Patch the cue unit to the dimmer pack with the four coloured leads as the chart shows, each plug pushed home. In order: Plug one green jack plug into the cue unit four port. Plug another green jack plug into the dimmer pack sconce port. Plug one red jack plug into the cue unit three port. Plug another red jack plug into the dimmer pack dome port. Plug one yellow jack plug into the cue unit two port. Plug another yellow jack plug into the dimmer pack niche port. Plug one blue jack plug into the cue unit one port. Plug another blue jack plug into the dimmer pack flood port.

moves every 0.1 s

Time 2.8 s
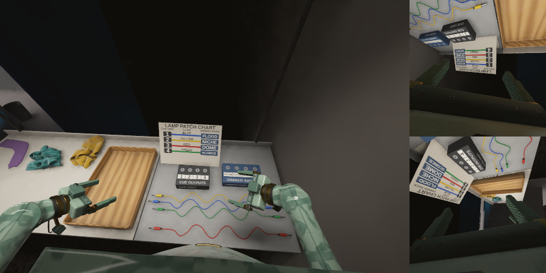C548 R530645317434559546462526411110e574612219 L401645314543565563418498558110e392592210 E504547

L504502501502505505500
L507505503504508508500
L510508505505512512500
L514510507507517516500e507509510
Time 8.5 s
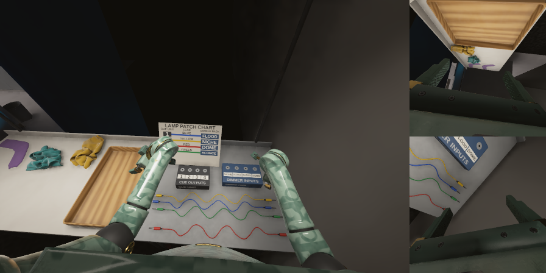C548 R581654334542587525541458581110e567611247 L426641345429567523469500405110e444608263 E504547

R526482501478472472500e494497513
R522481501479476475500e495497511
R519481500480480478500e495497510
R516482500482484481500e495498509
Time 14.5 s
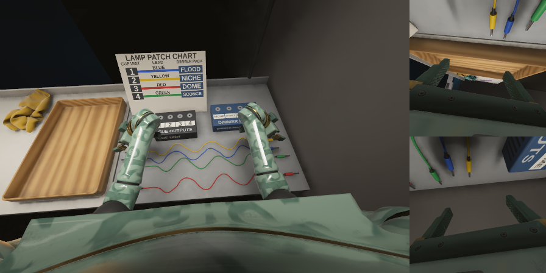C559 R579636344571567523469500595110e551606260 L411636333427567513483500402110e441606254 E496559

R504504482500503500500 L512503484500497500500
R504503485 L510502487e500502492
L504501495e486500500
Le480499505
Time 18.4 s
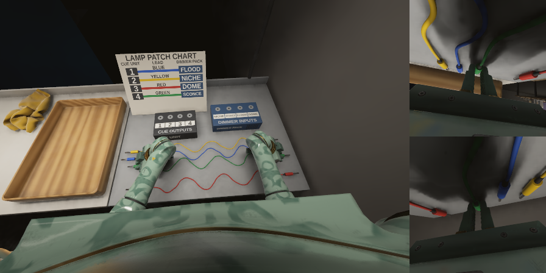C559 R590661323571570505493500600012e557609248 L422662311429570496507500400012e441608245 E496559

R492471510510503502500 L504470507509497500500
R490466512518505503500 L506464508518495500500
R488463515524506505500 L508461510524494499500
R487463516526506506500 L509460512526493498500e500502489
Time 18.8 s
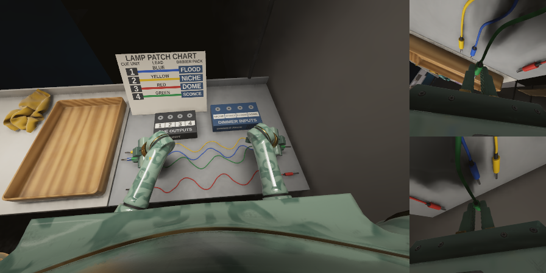C559 R586647328568571519501473596013e554609246 L425647315430571510514526404012e443609241 E496559

R485465517526507509500e497501492 L512462516527492496500
R484466518525507511500e499500496 L515465519527492493500
R480469520524507513500e502500500 L521469522527493491500
R476473522523506514500e500500503 L524474525526493489500
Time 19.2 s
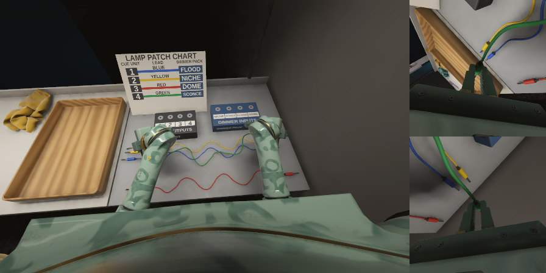C559 R578634336559571539517442580013e553609244 L432633323436571530528558423012e445609239 E496559

R472478523522506516500e501500507 L527480528525493487500e506498510
R468483525521507518500e498499508 L530485530523493485500e505498513
R466489525519507520500e496499509 L531490531522494484500e503497514
R464493525518506522500e497499510 L532493531521494482500e500497515
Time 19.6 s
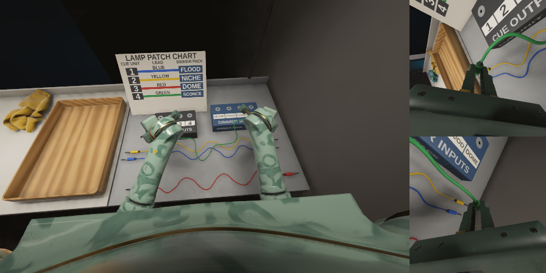C559 R565627346545571554541430558012e552609247 L445628335447571547549570449012e448608244 E496559

R464497525516506523500e499499510 L532496531520493480500e501497515
R463499525514506523500e501498512 L533498531518493479500e501496516
R464501525512506524500e500497514 L534500530516494477500e503496515
R465502527511506526500e495497514 L534500530515494476500e500495516
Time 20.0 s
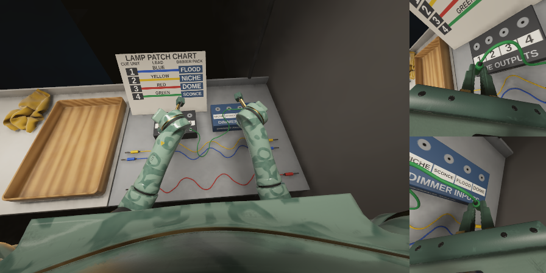C559 R550627357527571565569439539012e551608252 L459627348464571560574561472012e449606250 E496559

R467504528509506527500e494496517 L534501530513494475500e499494519
R469505530507507527500e499495521 L533502531511494474500e502493519
R474507532504507527500e501493524 L532503531509494473500e507493518
R478508534502506528500 L531504530507493473500e509492517
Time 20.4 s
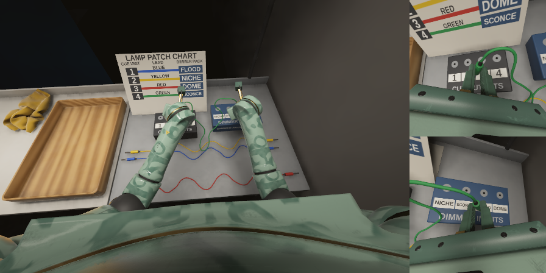C559 R538629370506571570591467526012e550606261 L472628361484571568594533488012e450604258 E496559

R482510535500506528500 L528508530505493473500
R486510534499506526500 L522512530503494475500
R491509529499504519500 L514515525501496481500
R495507522499502511500 L506514517501498488500
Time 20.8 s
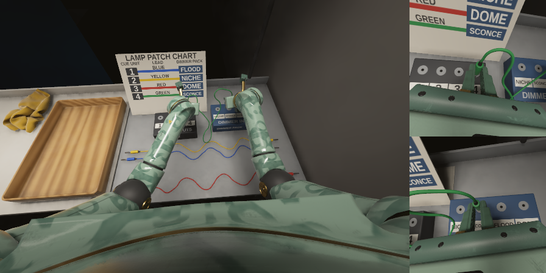C559 R533633383488571569598498519012e549601272 L480633372500572570600503497012e453600266 E496559

R498504511 L501509508
hold
R500500499500500500500
L500500499
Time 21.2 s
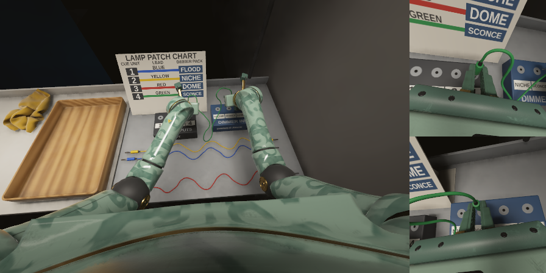C559 R533634385487571569598500518012e549600275 L480634374502571570600500497012e452599268 E496559

hold
hold
hold
hold
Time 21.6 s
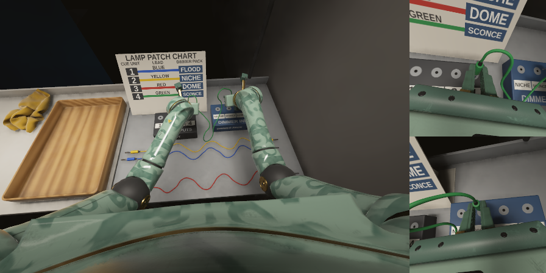C559 R533634385487571569598500519012e549600275 L480635374502571570600500497012e452599267 E496559

hold
hold
hold
hold
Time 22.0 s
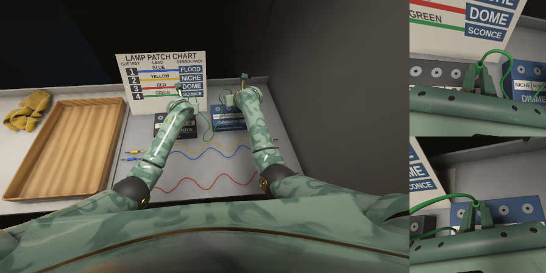C559 R533634385487571569598500519012e549600275 L480635374502571570600500497012e452599267 E496559

hold
hold
hold
hold
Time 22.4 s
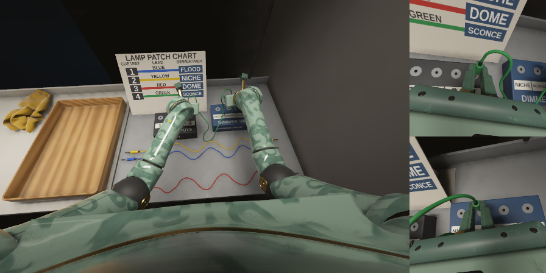C559 R533634385487571569598500519012e549600275 L480635374502571570600500497012e452599267 E496559

hold
hold
hold
hold
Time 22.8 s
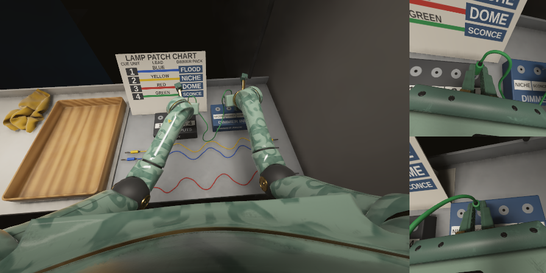C559 R533634385487571569598500519012e549600275 L480635374502571570600500497012e452599267 E496559

L500503500506500500500
L500506500512500499500
L500509499515500499500
L500507499514500500500
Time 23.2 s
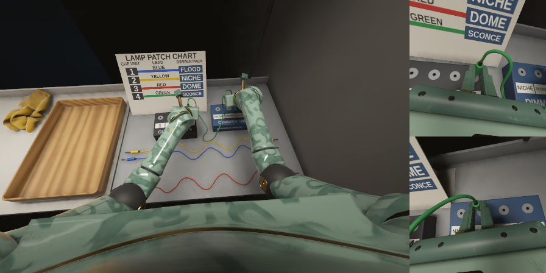C559 R533634385487571569598500519012e549600275 L480637374502559581600500497012e450601264 E496559

L501505499509500500500
L501501499
hold
hold
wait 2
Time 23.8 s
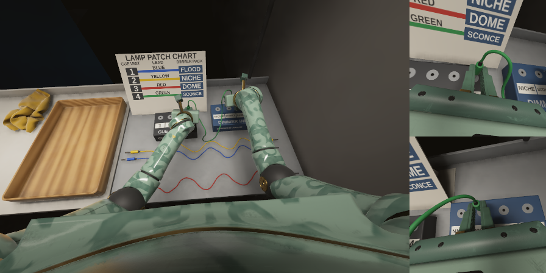C559 R533634385487571569598500519012e549600275 L480638374502555584600500497012e449603262 E496559

L500499500
L499498500
hold
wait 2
R501504499500500501500 L501501499
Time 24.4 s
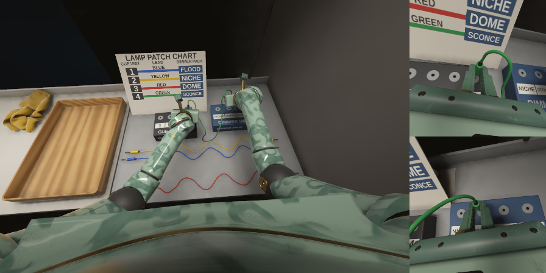C559 R533634385487571569598500519012e549600275 L480638374502555584600500497012e449603262 E496559

R501509499 L501503499
R501510499501500501500 L501504500
R500508499501500501500 L500503500
R500507499 L500504500
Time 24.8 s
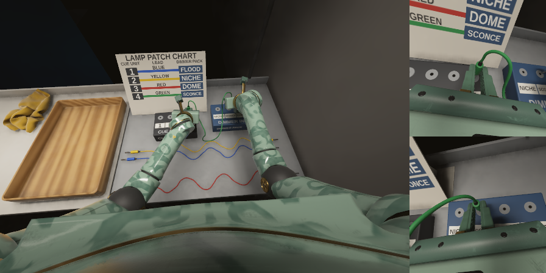C559 R533638385486570570598501519012e550600275 L480639374502555584600500497012e449602262 E496559

R500507499 L500506499
R500509500 L500509500
R500512499 L500512499
R500513499 L501513499
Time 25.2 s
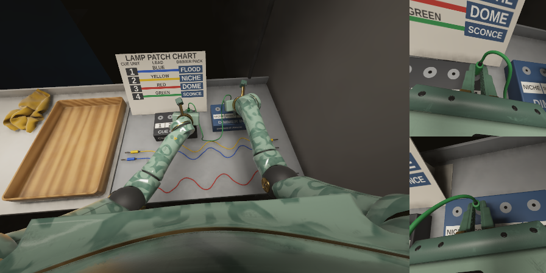C559 R533641385486570570598501519012e551600275 L480643374502554584600501497012e450602262 E496559

R500516499 L501516499
R500518500 L501519499
R500518499 L501519499
R500518500 L501520499
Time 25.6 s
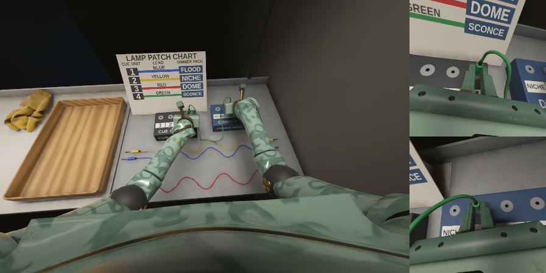C559 R533645386486569571598501518012e552600276 L480647375502552585600501497012e451602264 E496559

R500515499 L501515499
R500510499
R500509499 L500509499
R500504499 L500505498
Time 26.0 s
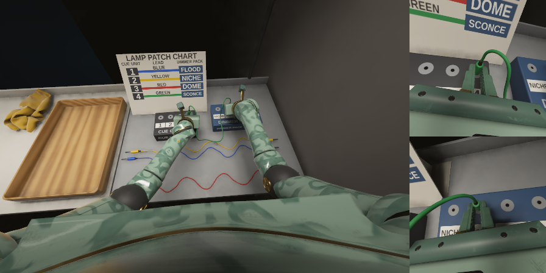C559 R533646386486569571598501518012e552600276 L480647375502552585600501497012e451602264 E496559

R500500499 L501501498
L501500498
R500499499
hold
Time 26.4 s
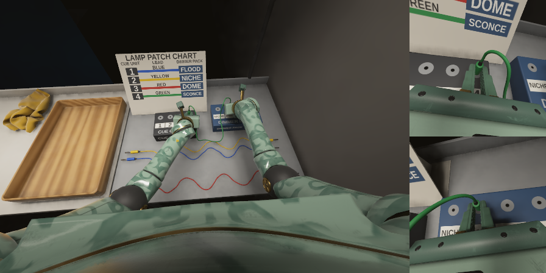C559 R533646385486570570598501519012e552600275 L480647374502554584600501497012e451602263 E496559

hold
R500499499499500500513 L501500498499501500513
hold
R500499499
